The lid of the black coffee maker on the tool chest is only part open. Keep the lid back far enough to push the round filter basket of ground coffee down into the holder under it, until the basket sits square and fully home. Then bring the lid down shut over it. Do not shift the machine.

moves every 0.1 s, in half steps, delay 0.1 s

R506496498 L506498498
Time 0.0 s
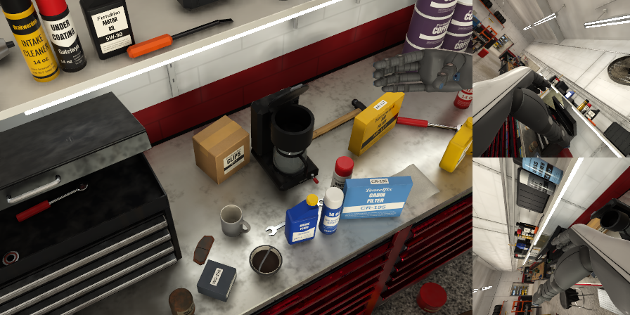C550 R593694473419483443441534574136t521485675i530648677m506649678r482650673l460647646e726737561 L619714290445494583579528554137t521515675i530352677m506351678r482350673l460353646e727827260

hold
Ri501500500m501500500r500485502l500497502
R504498499i503500500m502500500r501441491l502469509 L504498499
Ri503500500m503500500r502416458l509424494
Rr503430425l510414454
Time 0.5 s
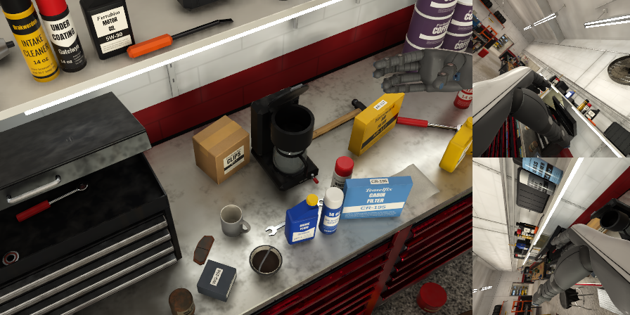C550 R593694473420483443441534573136t521485675i532648677m507649678r483607670l462626654e726737561 L619714290445494583579528554137t521515675i530352677m506351678r482350673l460353646e727827260

Rr502470440l506446436
Rr501494471l501487452
Ri501500500r501500495l499502479
Ri501498501r501500493l501501491
R502504503503500498500t500504501i500493501m500496500l501500495
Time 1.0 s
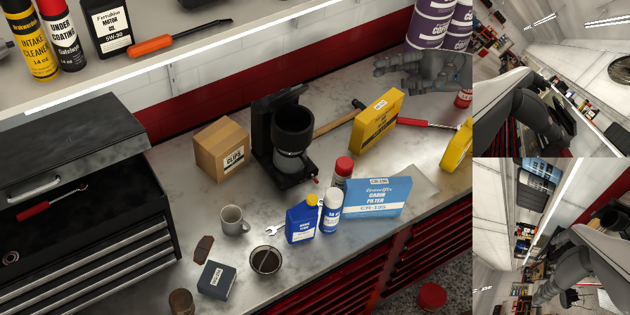C550 R593694473419483443441534573136t521484675i534648677m509649678r486557599l469555587e726737561 L619714290445494583579528554137t521515675i530352677m506351678r482350673l460353646e727827260

R497514512510502493500t500507502i500490501m500493500
R489528523519504489500t500509501i500489500m500490500
R485542531527506483500t500510501i500491500m500490500
R483548537529508479500t500511500i500490500m500489500
R480548537529508479500t500510500i500490500m500489500
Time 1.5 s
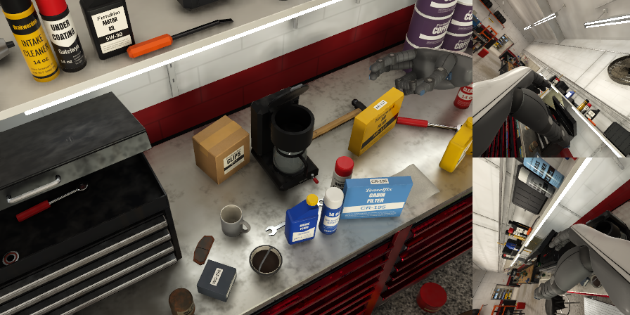C550 R588704480417504445448526581114t522498677i533631678m509635678r486557594l470555585e731731560 L619714290445494583579528554137t521515675i530352677m506351678r482350673l460353646e727827260

R479550535531508478500t500509500i500489500m500489500
R479552535531508478500t500509500i500490500m500489500
R479550535531508478500t500509500i500490500m500490500
R477550534531508478500t500509500i500490500m500489500
R477550534529508479500t500509500i500489500m500489500
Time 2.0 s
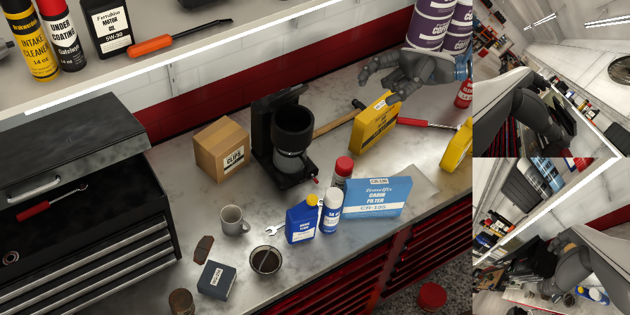C550 R581720490417535456457511590082t522513677i533614678m509618678r486557594l470555585e732719556 L619714290445494583579528554137t521515675i530352677m506351678r482350673l460353646e727827260

R479550535529508479500t500509500i500489500m500489500
R479550535529508479500t500509500i500489500m500489500
R477550534531508478500t500510500i500494500m500490500
R476552532532508479500t500510500i500494500m500495500
R476552532530508480500t500511500m500495500
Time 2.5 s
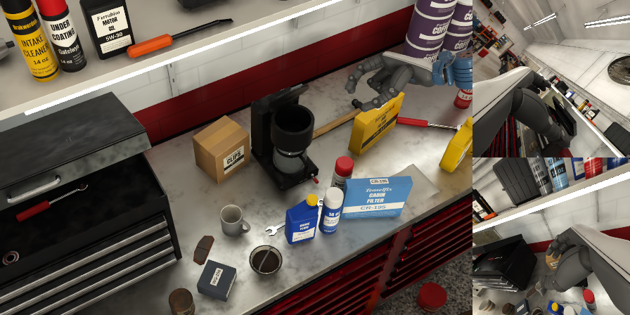C550 R574736500425560474463493593052t522527677i533600678m509602678r486557594l470555585e724708552 L619714290445494583579528554137t521515675i530352677m506351678r482350673l460353646e727827260

R476552532529508479500t500504499i500495499m500497499r500500499
R476552532529508479500t501518496i499490498m500488497r500500496l501501497
R476554532530508480500t500502500i500501500m500498500r499500500l501500500
R476554532532508479500t500506499i500499500m500499500r499500500l501500500
R476554532531508478500t499494502i501505501m500505502r500500502l500500502
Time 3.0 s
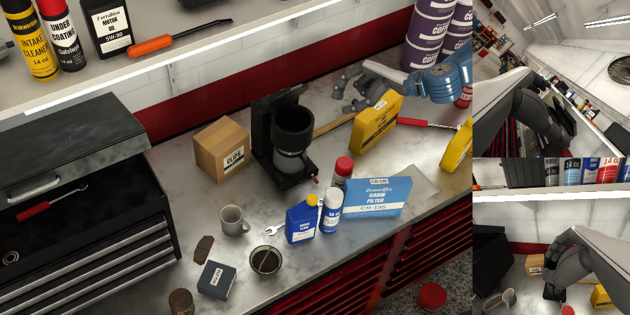C550 R567750510436577496465476591033t522540676i533594678m509594677r486557593l470556583e713701548 L619714290445494583579528554137t521515675i530352677m506351678r482350673l460353646e727827260

R475554530530508480500l500500501
R475556530530506480500
R473556532530506480500
R475556533530508480500
R476558532530508480500
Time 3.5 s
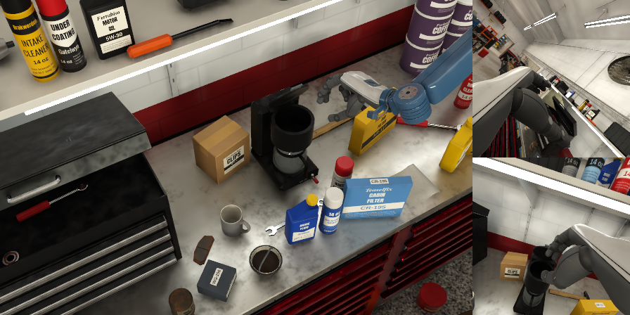C550 R559768521454585525464456582040t521536677i534597678m509598678r486557594l470556585e690696539 L619714290445494583579528554137t521515675i530352677m506351678r482350673l460353646e727827260

R475556530530508480500
R476556532530506480500
R480548527525506484500
R487534519519504489500
R495518511510502493500
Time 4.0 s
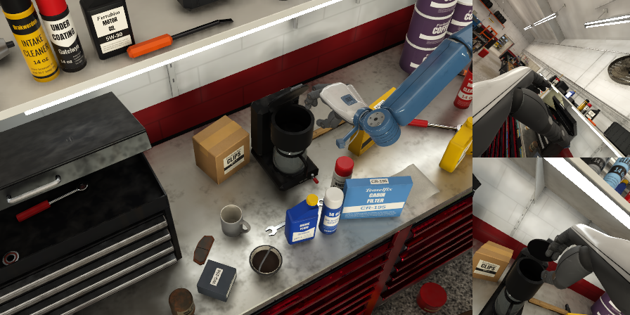C550 R553781529470583547460444573040t521536677i534597678m509598678r486557594l470556585e674699533 L619714290445494583579528554137t521515675i530352677m506351678r482350673l460353646e727827260

R504504505
R507494500501500502500
hold
hold
R494492509
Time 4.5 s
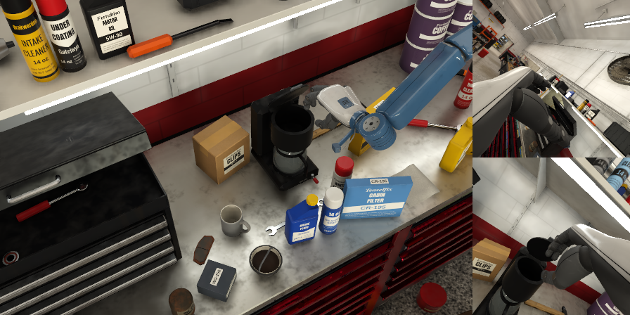C550 R553783531472582550460443571040t521536677i534597678m509598678r486557594l470556585e671699532 L620713290445494583579528554137t521515675i530352677m506351678r482350673l460353646e727827260

R480482527
R470472547
R466466559
R469470562
R473478562
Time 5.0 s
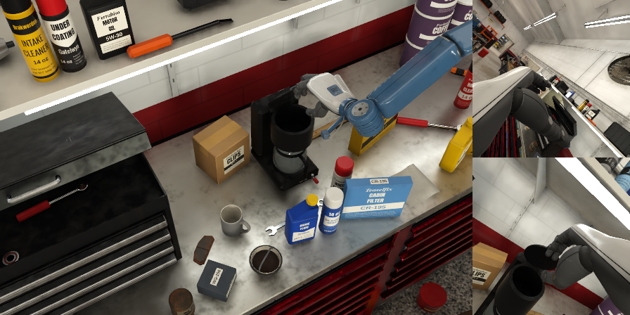C550 R544777543472582550459443572040t521536677i534597678m509598678r486557594l470556585e671699532 L619714290445494583579528554137t521515675i530352677m506351678r482350673l460353646e727827260

R475486560
R472492560m501500500
R474496556
R478498551
R487496534
